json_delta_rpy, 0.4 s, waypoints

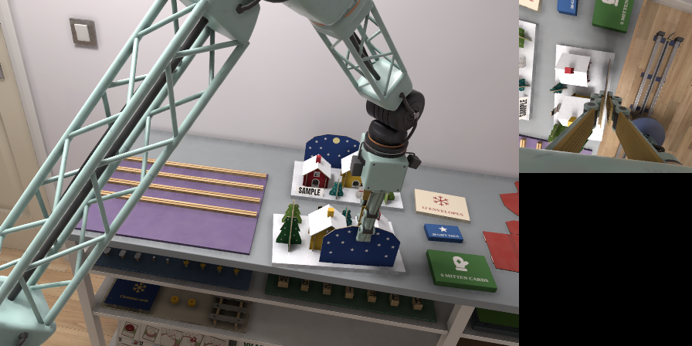R 606 -539 128, 0 0 -100, -99 -14 0, 6. Camera -255 -398 857, 81 12 -57, 18 -98 5

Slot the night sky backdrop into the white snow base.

{"arm": {"position": {"x": 0.0, "y": 0.0, "z": 4.0}, "rotation": {"roll": -0.1, "pitch": -0.1, "yaw": 0.0}, "grip": 0.17}}
